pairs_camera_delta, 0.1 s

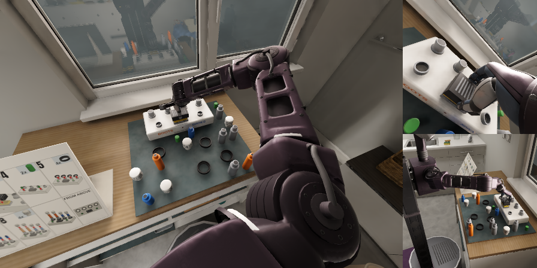R -109 -102 672, 1 60 80, -37 -74 56, 43, tips 13 7 104, 17 63 105, 3 63 105, -10 63 102, -23 61 92. Base. Head -37 51. Camera 589, 0 -61 -79

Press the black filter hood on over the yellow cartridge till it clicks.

position x=-1 y=+1 z=+2 rotation rx=+0.4 ry=-0.2 rz=-1.4 grip=-15 thumb thumb_x=-1 thumb_y=+38 thumb_z=-11 index index_x=+0 index_y=-21 index_z=-6 middle middle_x=+1 middle_y=-11 middle_z=-3 ring ring_x=+0 ring_y=-5 ring_z=-1 little little_x=+1 little_y=-2 little_z=+0 | base forward=+0 left=+0 turn_left=+0.0
